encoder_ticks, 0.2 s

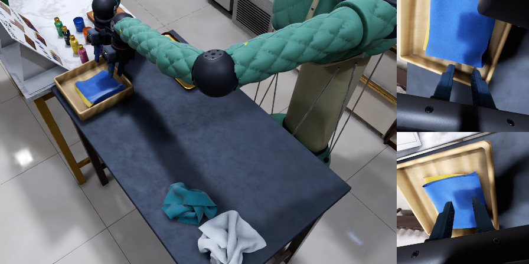R joints 86 67 -104 109 -107 57 131, 762 -409 103, 31 11 -94, -94 -9 -32, 30. L joints 89 -2 -107 85 70 -71 10, 751 -299 108, 33 -3 -94, -94 -12 -32, 27. Torso joints 726. Base. Camera 992 711 1104, -30 -50 -81, -86 51 0
3025,2811,869,3289,828,2694,3537,30,3065,2025,830,3013,2847,1241,2162,27,726,0,0,2048

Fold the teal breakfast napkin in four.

3054,2795,874,3276,894,2757,3508,32,3071,2044,857,3014,2906,1227,2115,27,725,0,0,2048
